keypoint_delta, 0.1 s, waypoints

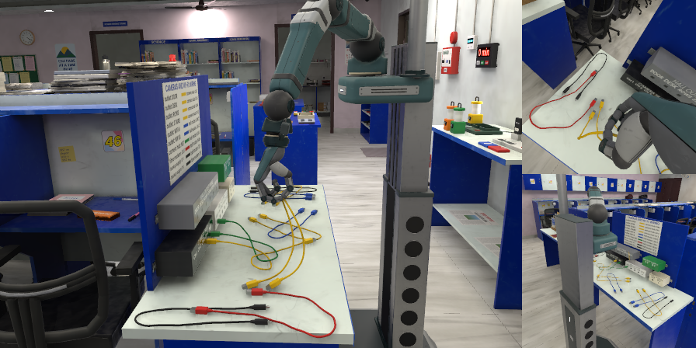R 49 325 1017, 51 83 -23, -84 54 7, 0, tips 17 39 106, 20 52 108, 7 44 66. Base. Camera 546, -1 24 97, 100 3 0

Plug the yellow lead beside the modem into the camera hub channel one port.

R538545496503501507503501505t501503498i500496497m500500499 B500500500
